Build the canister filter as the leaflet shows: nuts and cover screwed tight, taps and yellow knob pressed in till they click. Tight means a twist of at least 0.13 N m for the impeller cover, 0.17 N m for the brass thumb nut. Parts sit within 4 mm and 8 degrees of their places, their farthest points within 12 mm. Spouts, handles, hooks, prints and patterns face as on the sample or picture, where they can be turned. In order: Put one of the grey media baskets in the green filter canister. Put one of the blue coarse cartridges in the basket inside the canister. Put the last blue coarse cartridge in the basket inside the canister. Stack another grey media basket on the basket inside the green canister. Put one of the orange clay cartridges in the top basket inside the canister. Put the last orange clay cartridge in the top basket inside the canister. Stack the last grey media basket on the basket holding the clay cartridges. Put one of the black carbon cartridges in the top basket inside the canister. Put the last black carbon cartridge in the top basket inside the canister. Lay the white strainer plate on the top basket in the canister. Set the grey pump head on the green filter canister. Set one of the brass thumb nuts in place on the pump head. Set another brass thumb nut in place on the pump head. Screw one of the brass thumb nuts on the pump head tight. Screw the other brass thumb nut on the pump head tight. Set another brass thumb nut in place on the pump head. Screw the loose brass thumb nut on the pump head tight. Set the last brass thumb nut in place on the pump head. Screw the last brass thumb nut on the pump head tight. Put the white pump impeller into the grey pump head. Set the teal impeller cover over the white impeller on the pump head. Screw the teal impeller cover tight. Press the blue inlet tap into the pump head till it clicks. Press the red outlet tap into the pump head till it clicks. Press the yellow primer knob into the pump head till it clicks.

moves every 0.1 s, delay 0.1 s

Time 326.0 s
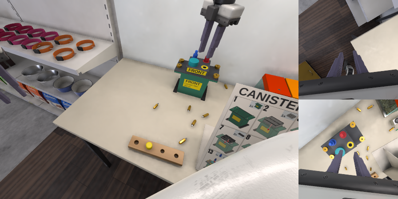C548 R555569368500600501541501409039e602509309 L388579322500600500572500570034e387529249 E477549

R469521459499494500500
R468522459499494501500
R469524460499493501500
R470524460499493501500
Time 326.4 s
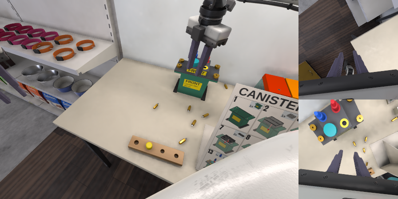C548 R541578350500600501550500414039e604511309 L388579322500600500572500570034e387529249 E477549

R469523460499494501500
R469523460499494500500e487497508
R469524461499493500500e483495510
R470524461499493501500e479498512
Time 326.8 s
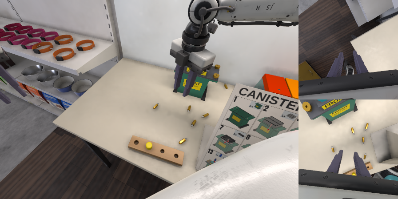C548 R528588333501600500559500419039e598510312 L388579322500600500572500570034e387529249 E477549

R470523460499493501500e476498513
R470523460499493501500
R470524461499494501500
R470524462499494501500
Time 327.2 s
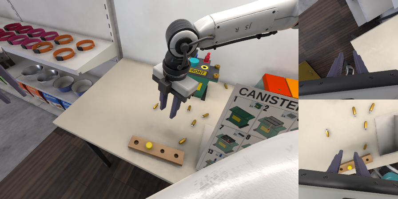C548 R515598315500600500567500426039e584510319 L388579322500600500572500570034e387529249 E477549

R471524463500494500500
R474523466500494500500
R480518474499495501500e467504507
R487511483499497501500
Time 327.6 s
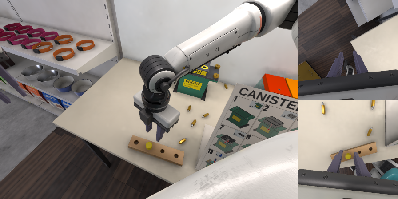C548 R503609300501600500573499432039e566511324 L388579322500600500572500570034e387529249 E477549

R494505492
hold
hold
hold
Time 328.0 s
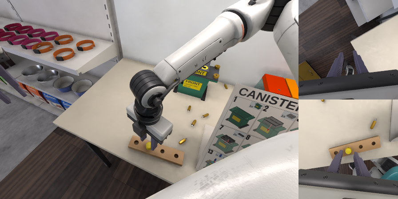C548 R501611296500600499574499433039e563512324 L388580322500600500572500570034e386529248 E477549

R501507501
R501514501
R500515501
R500514500
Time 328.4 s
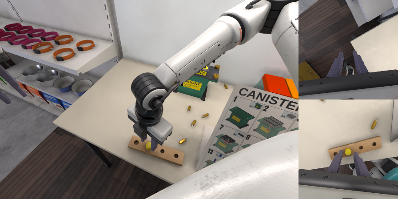C548 R501616297500600499574499433039e562515325 L388580322500600500572500570034e386529248 E477549

R500512500
R500509500
R500505500
hold
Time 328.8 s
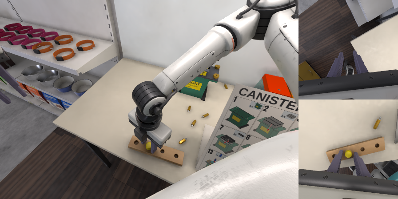C548 R501620297500600499574499433039e561517325 L388580322500600500572500570034e386529248 E477549

hold
R500500500500500501461
hold
hold
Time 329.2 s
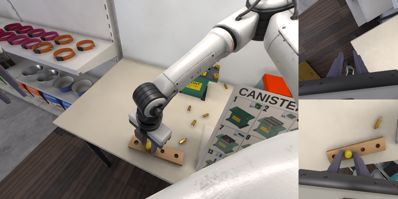C548 R501620297499600499574500433039e562517325 L388580322500600500572500570034e386529248 E477549

hold
hold
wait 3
R500492501
R500484501
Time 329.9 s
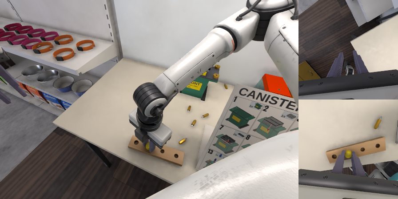C548 R501619297499600499574500433023e562517325 L388580322500600500572500570034e387529248 E477549

R503479502
R506477507500502499500
R515475518500505499500
R523473528500507500500e542488489
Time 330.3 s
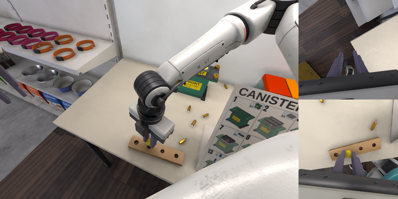C548 R503610299500600499573500431023e570512323 L388580322500600500572500570034e387529249 E477549

R528473534500508500500e546491486
R530475537501508499500e543496485
R531476537501508499500e540497483
R531476538500508499500
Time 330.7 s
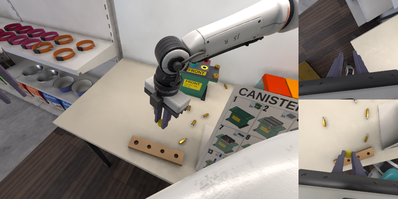C548 R515598315499600500564500423023e590509316 L388580322500600500572500570034e386529248 E477549

R531476538500508499500
R531477538501508499500
R531476538501508499500
R531476538500509499500
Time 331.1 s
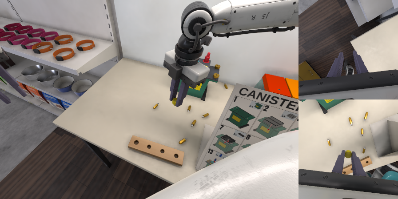C548 R529587331499600499554500416023e602511310 L388579322500600500572500570034e386529248 E477549

R531476537500509500500
R531477538501508500500e508498493
R531477538501508499500e503495496
R531478538501508499500e499496499
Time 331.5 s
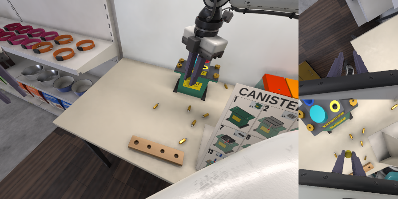C548 R542577348499600499543500410023e606511307 L388579322500600500572500570034e386529248 E477549

R531481539501508499500e497497501
R532486540501508499500e494497504
R531496539501508499500
R528507534501507499500
